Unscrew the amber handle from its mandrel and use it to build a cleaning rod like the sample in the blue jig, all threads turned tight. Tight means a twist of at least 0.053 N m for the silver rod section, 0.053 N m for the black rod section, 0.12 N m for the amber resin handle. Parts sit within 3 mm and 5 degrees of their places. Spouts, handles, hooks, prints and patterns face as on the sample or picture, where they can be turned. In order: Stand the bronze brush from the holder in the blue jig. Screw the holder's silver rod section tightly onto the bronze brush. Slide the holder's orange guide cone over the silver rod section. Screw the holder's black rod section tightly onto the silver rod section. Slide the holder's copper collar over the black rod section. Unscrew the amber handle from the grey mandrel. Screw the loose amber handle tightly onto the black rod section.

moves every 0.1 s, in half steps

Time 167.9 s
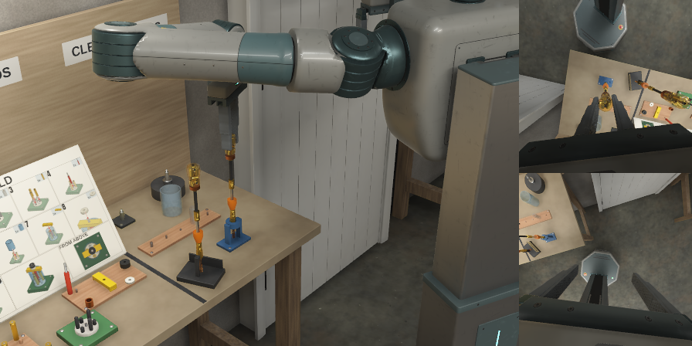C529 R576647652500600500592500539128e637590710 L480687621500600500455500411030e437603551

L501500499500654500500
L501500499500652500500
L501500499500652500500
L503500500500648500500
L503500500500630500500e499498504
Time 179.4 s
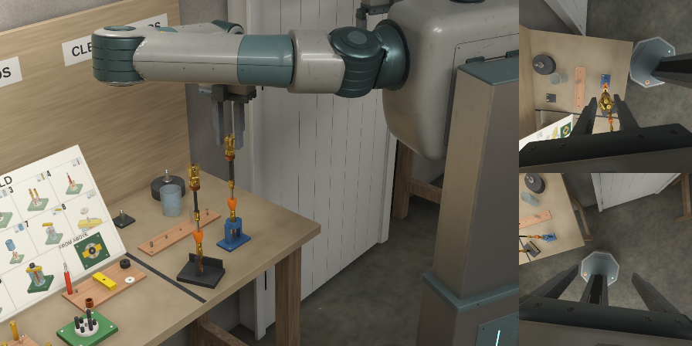C529 R576647652500600500592500539128e637590710 L480687621500600500593500463040e437605550

L504498498500346500500e500498506
L503498500500346500500
L503498500500348500500
L503498500500348500500
L504498498500348500500e500500503
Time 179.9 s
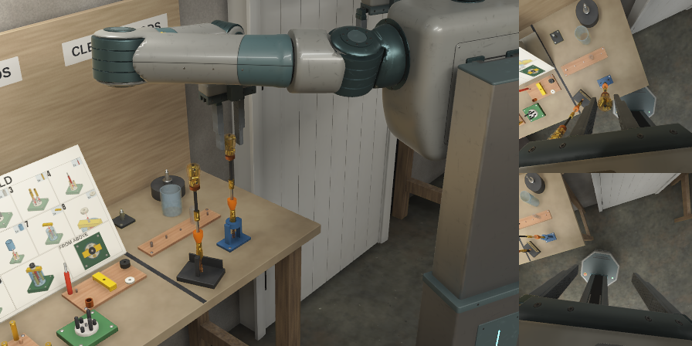C529 R576647652500600500592500539128e637590710 L480688622500600500579500562040e437605550

L504496498500348500500
L504498498500348500500
L503496500500346500500e500498506
L501498499500346500500
L501498499500350500500
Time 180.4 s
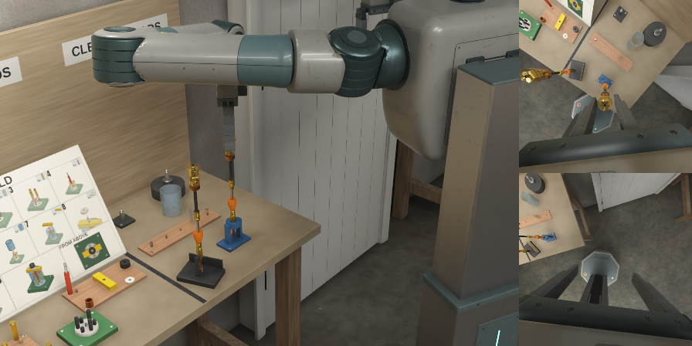C529 R576647652500600500592500539128e637590710 L480687622500600500486500599040e437605550

L503498497500370500500
L504498498500396500500e500496506
L504498498500434500500
hold
hold
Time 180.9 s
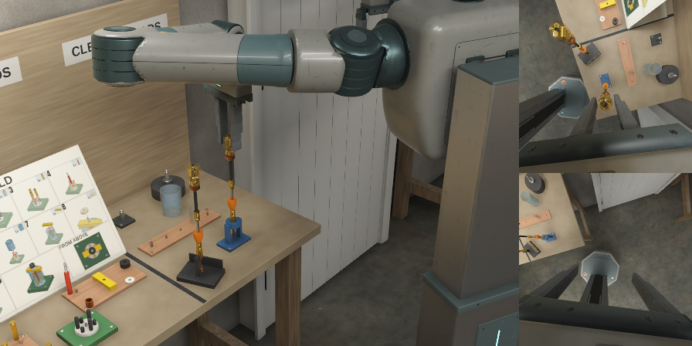C529 R576647652500600500592500539128e637590710 L480688621500600500435500576040e437605550

L503498500500496500487
hold
hold
hold
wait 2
L503498497501530501500
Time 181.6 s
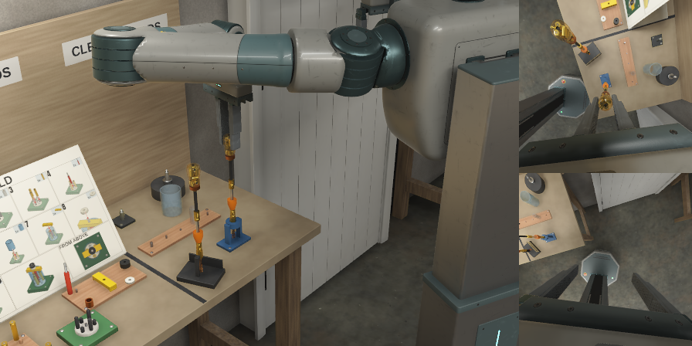C529 R576647652500600500592500539128e637590710 L480688622500600500435500576030e437605550

L503498497501562501500
L503498497501598501500
L503498500500624500500
L503498500500640500500e500496506
L503498500500648500500
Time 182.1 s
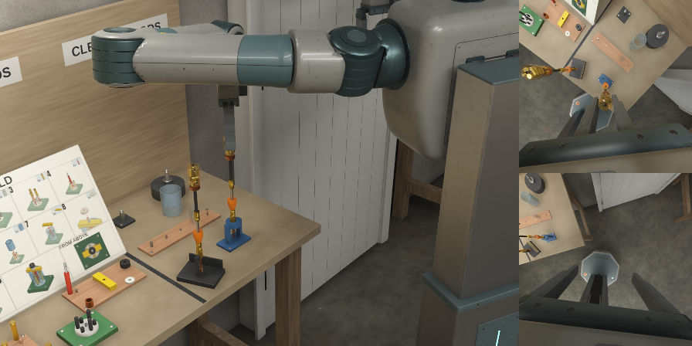C529 R576647652500600500592500539128e637590710 L480688621500600500502500600030e437605550

L503498500501652501500
L503498500501654501500e500496503
L503498500501654501500
L503498500500652500500
L503498500500652500500
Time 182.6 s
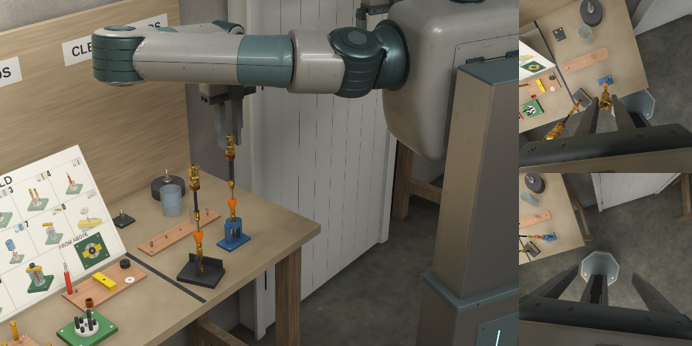C529 R576647652500600500592500539128e637590710 L480688621500600500587500549030e437605551

L503498500500652500500e500496503
L504498498500654500500
L504498498500654500500
L504498498500654500500
L503498497500652500500e502496504
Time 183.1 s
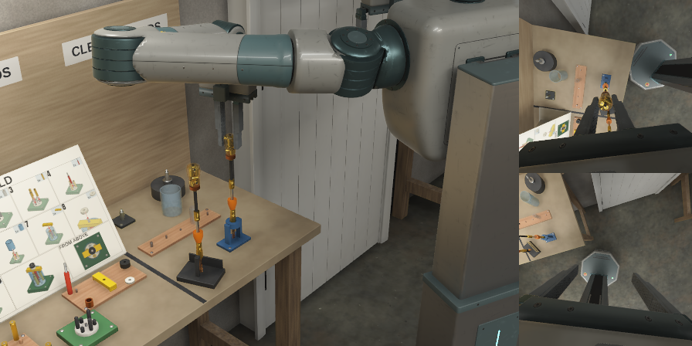C529 R576647652500600500592500539128e637590710 L480688622500600500586500449030e437605551

L503498497500652500500
L501498499500652500500
L503498500500652500500
L503498500500654500500e500496506
L503498500500654500500
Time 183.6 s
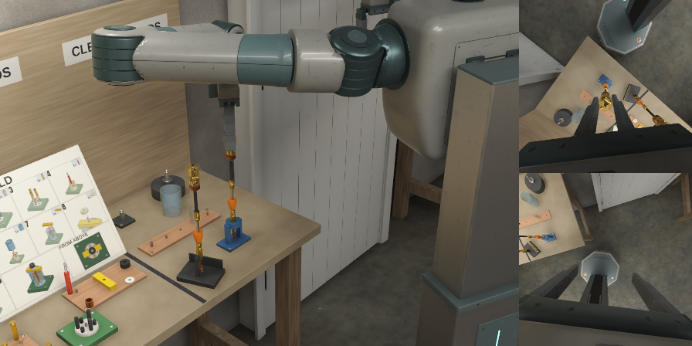C529 R576647652500600500592500539128e637590710 L480688621500600500500500400030e437604550

L504498498500654500500
L504498498500652500500
L504498498500652500500e500496506
L501498499500652500500
L501498499500654500500
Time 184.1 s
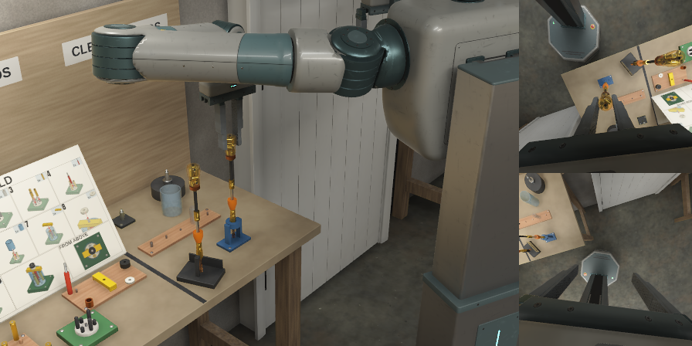C529 R576647652500600500592500539128e637590710 L480688621500600500414500450030e437604551

L501498499500654500500
L503498500500650500500e500496506
L503498500500630500500
L504498498500604500510
L504498498500566500500
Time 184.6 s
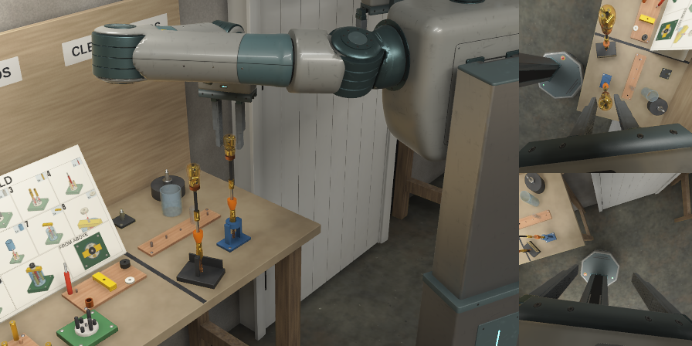C529 R576647652500600500592500539128e637590710 L480688622500600500407500536040e437604551

hold
hold
hold
hold
hold
L501498499501470501500
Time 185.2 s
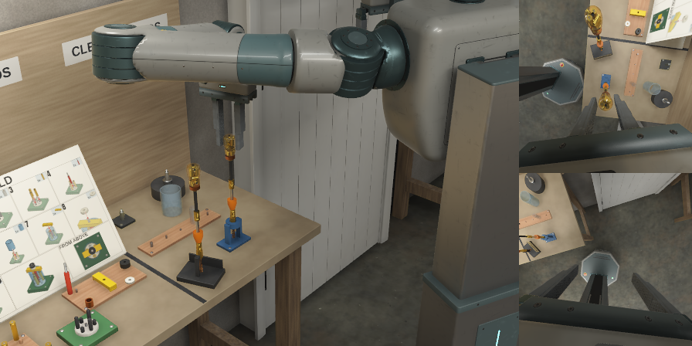C529 R576647652500600500592500539128e637590710 L480688621500600500411500545040e437604551

L501498499501438501500
L503498500500400500500e499496501
L503496500500376500500
L503496500500360500500
L504498498500352500500
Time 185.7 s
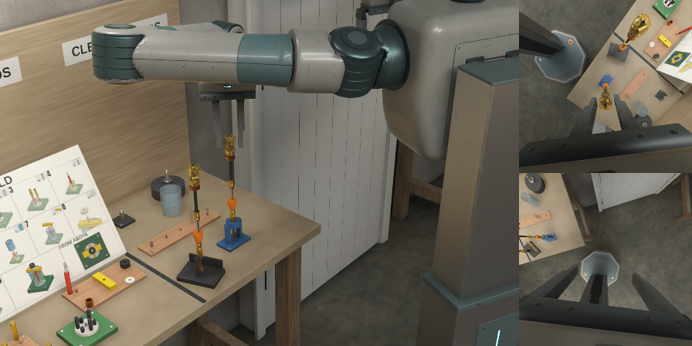C529 R576647652500600500592500539128e637590710 L480688622500600500401500484040e437604551

L504498498500348500500e500498503
L501498499501346501500
L501498499501346501500
L503498500500348500500
L504498498500348500500e500498506
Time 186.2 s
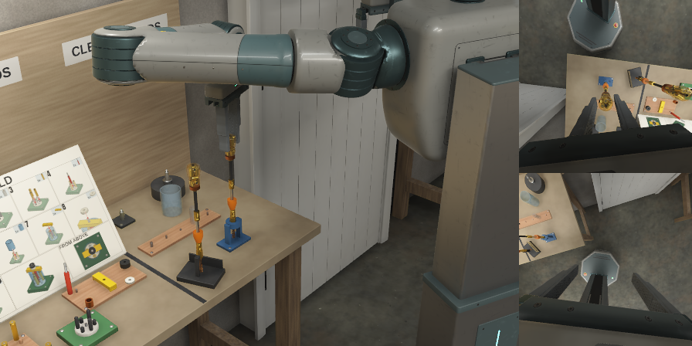C529 R576647652500600500592500539128e637590710 L480688621500600500464500407040e437605550

L504498498500348500500
L504498498500348500500
L503496500500346500500
L501496499500346500500e500498503
L503498497500346500500
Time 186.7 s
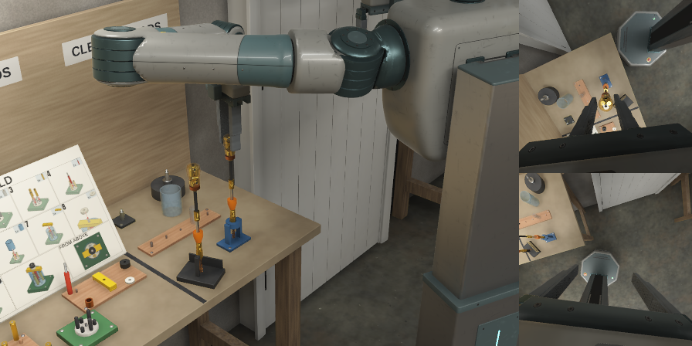C529 R576647652500600500592500539128e637590710 L480688622500600500563500422040e437605550

L503498497500348500500
L504498498500348500500
L503498500500348500500e500498508
L503498500500348500500
L503498500500346500500
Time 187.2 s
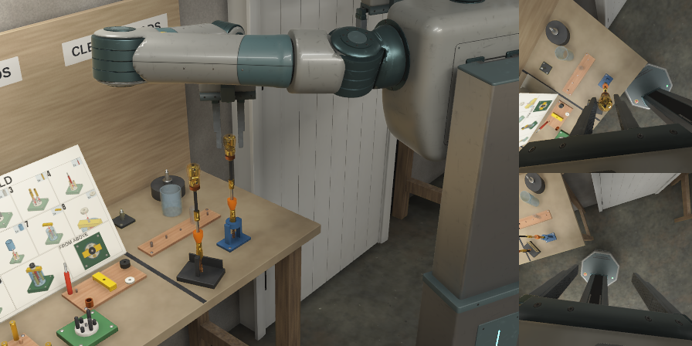C529 R576647652500600500592500539128e637590710 L480688622500600500599500515040e437605550

L503498497500346500500e500498503
L503498497500346500500
L504496498500348500500
L504498498500348500500
L503498500500348500500e499500504
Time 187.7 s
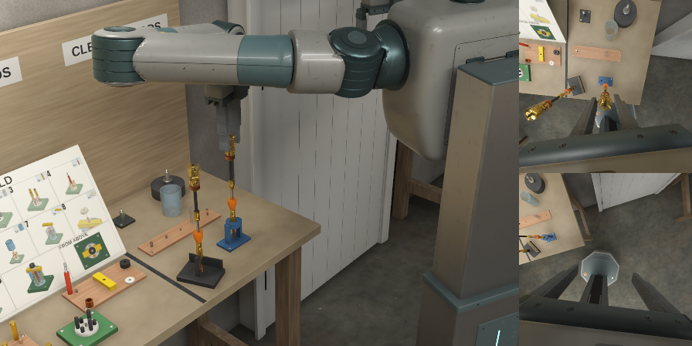C529 R576647652500600500592500539128e637590710 L480688621500600500537500593040e437605551

L503498500500348500500
L503498500500350500500
L504498498500370500500e499498499
L503498497501396501500
L501498499501434501500
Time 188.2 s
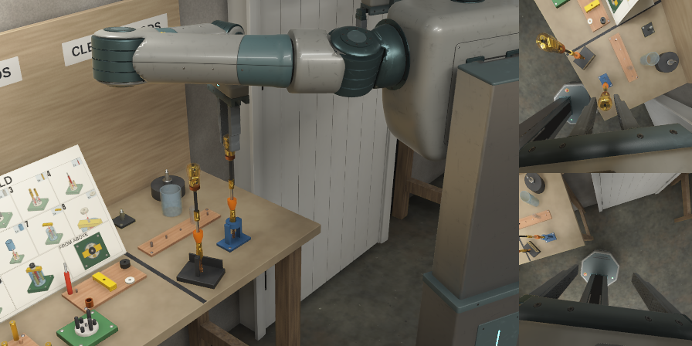C529 R576647652500600500592500539128e637590710 L480688622500600500452500588040e437605551

hold
L503498500500486500500
L503498500500496500487
L504496498500498500500
hold
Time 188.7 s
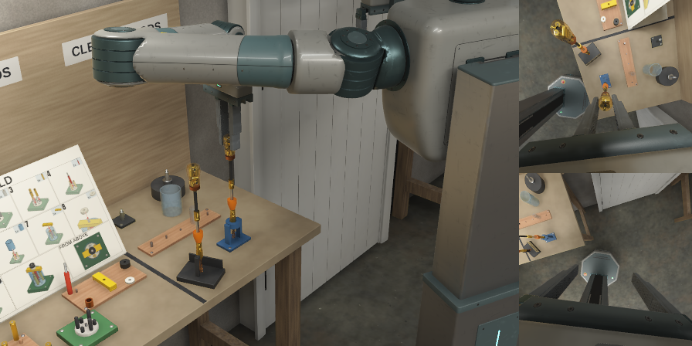C529 R576647652500600500592500539128e637590710 L480688621500600500434500575030e437605551

hold
hold
hold
L503498500500532500500
L503498500500566500500
L503498500500604500500e500496506
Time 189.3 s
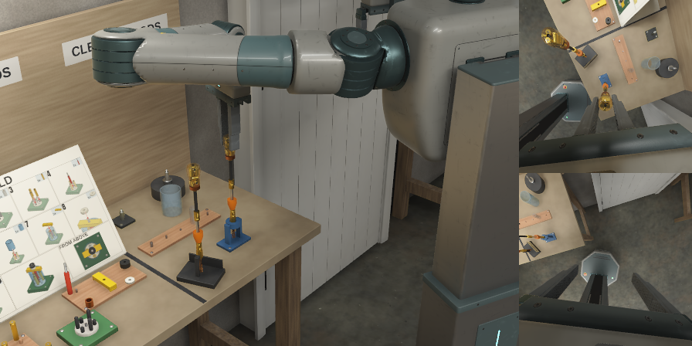C529 R576647652500600500592500539128e637590710 L480688621500600500450500587030e437605550

L504498498500628500500
L504498498500642500500
L504498498500648500500
L501498499500652500500e500496500
L501498499500652500500
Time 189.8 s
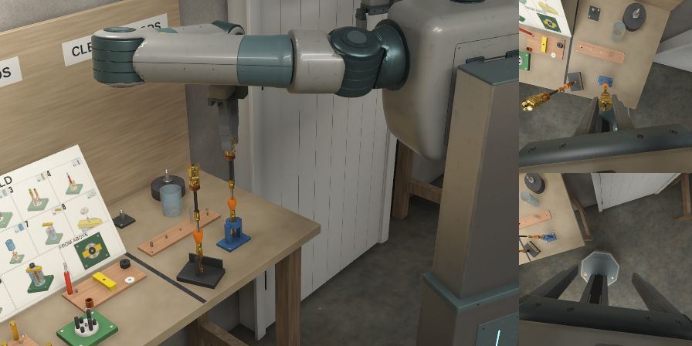C529 R576647652500600500592500539128e637590710 L480688621500600500544500590030e437605550

L503498500500654500500
L503498500500654500500
L503498500500654500500e500496508
L504498498500652500500
L504498498500652500500
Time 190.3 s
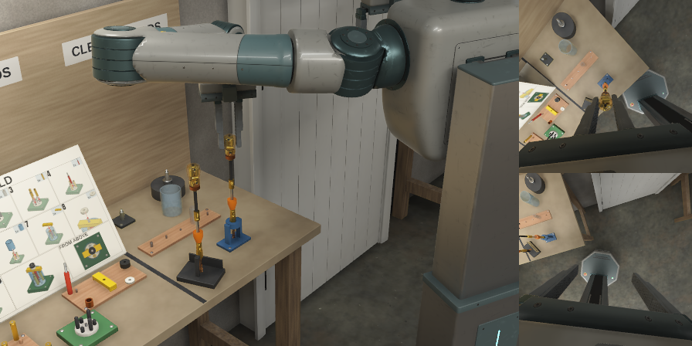C529 R576647652500600500592500539128e637590710 L480688621500600500600500508030e437605551

L504498498500652500500
L504498498500652500500e500496506
L501498499500654500500
L501498499500654500500
L501498499500654500500
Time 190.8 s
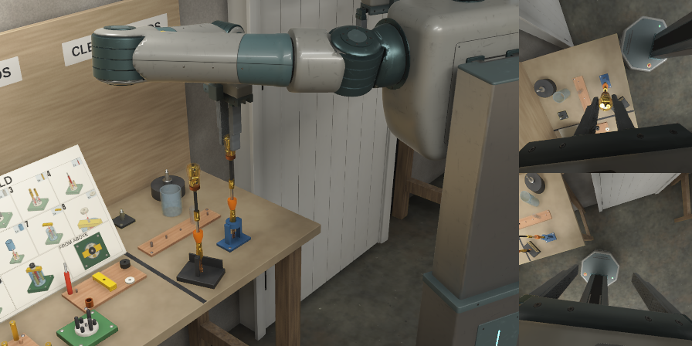C529 R576647652500600500592500539128e637590710 L480688621500600500557500418030e437605551

L503498500500652500500e499496501
L503498500500652500500
L503498500500652500500
L504498498500654500500e499496501
L504498498501654499500
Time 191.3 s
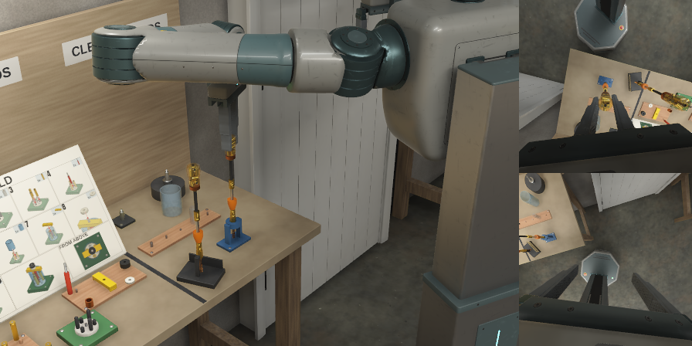C529 R576647652500600500592500539128e637590710 L480688621500600499458499409030e437604551

L504498498501654499500
L504498498501652499500e500496497
L503498500500652500500
L503498500500652500500
L503496500500650500500
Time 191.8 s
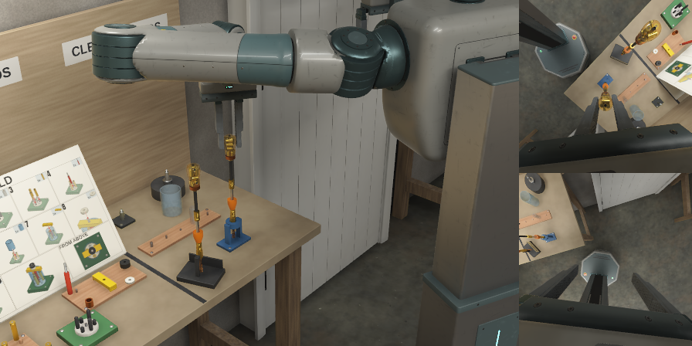C529 R576647652500600500592500539128e637590710 L480688621500600500400499491030e437604551

L504496498501630499500e501498501
L504498498501604499510
L504496498500566500500
L504496498500536500500
hold
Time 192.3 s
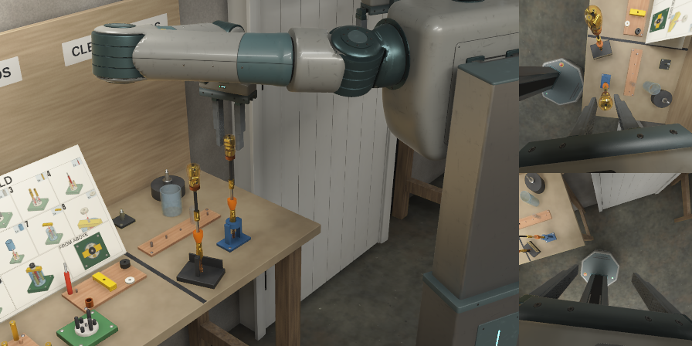C529 R576647652500600500592500539128e637590710 L480688621500600500411500546040e437604551

hold
hold
hold
L501498499500460500500
L501498499500422500500
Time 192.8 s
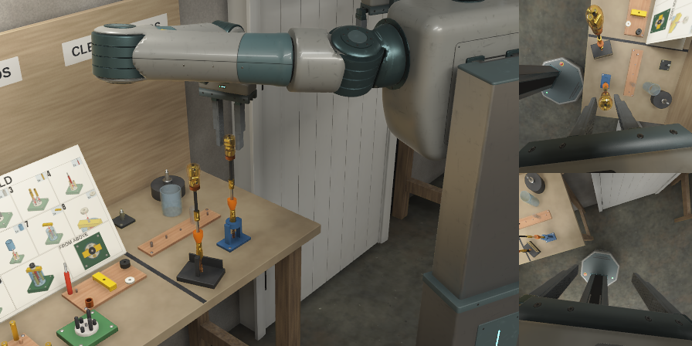C529 R576647652500600500592500539128e637590710 L480688621500600500408500539040e437604551

L501498499500384500500e500500503
L504498498500364500500
L504498498500354500500
L504498498500350500500e500500503
L503498500501348501500
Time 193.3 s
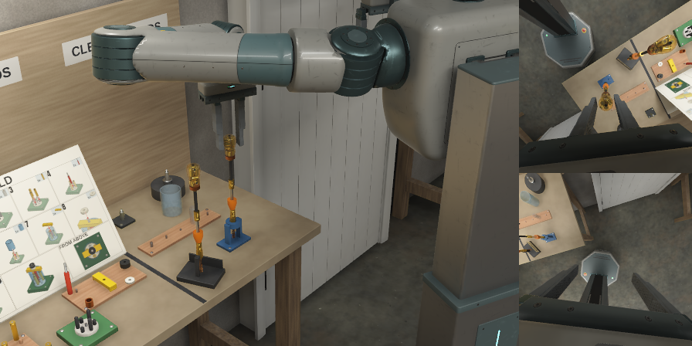C529 R576647652500600500592500539128e637590710 L480688621500600500414500449040e437604550

L503498500500348500500
L503498500500348500500e500498503
L503498497500346500500
L503498497499346501500
L504496498499346501500
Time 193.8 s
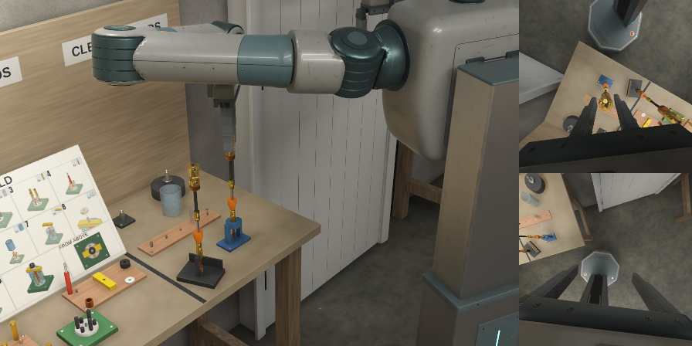C529 R576647652500600500592500539128e637590710 L480688621500600500490500400040e437604550

L504498498500348500500e500498506
L503498500500348500500
L501498499500348500500
L501498499500348500500
L503498497500346500500e500498503
